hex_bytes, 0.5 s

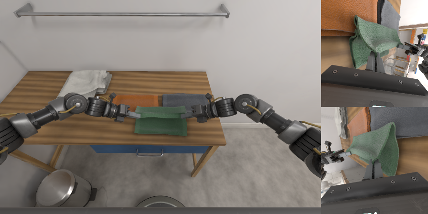R 118 617 420, -77 61 20, 64 73 22, 3. L -118 617 422, 77 61 19, 64 -73 -23, 3. Base. Head 0 52. Camera 1520, 0 79 61, 100 0 0

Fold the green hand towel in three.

5438EB89E84970592BF9A54373C8BB7B17016D2FDF800800800800800
